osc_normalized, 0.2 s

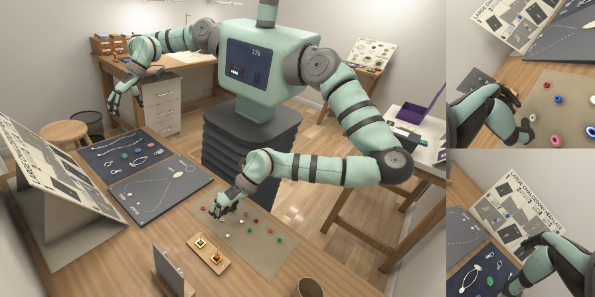R 413 -216 219, 0 0 -100, 100 0 0, 81, tips 13 -10 103, 18 89 104, 3 90 105. L 367 209 31, 0 0 -100, -97 25 0, 14, tips 14 -21 90, 14 -58 92, 5 -36 63. Base. Camera 727 472 582, -63 -52 -57, -69 72 10

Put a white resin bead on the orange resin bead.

[0.000, 0.000, 0.000, 0.000, 0.000, 0.000, -1.00, 0.000, 0.000, 0.000, 0.000, 0.000, 0.000, 0.000, 0.000, 0.000, 0.006, -0.001, -0.112, 0.000, 0.000, 0.000, 0.64, 0.000, 0.000, 0.000, 0.000, 0.000, 0.000, 0.000, 0.000, 0.000, 0.000, 0.000, 0.000]
